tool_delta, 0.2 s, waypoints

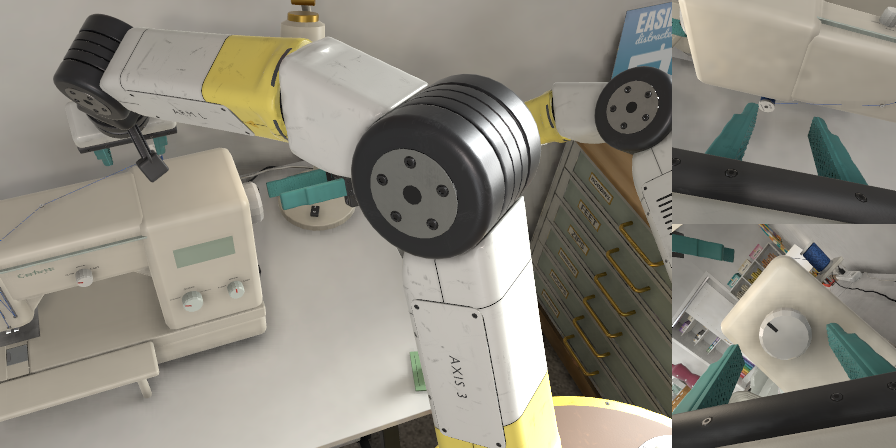R -70 764 727, -94 0 -34, -28 57 77, 90. L -253 613 661, -18 85 50, -94 0 -34, 56. Camera 1002, 1 75 66, 100 -2 0

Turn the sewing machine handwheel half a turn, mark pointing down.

R498501516 L500500500500500500500
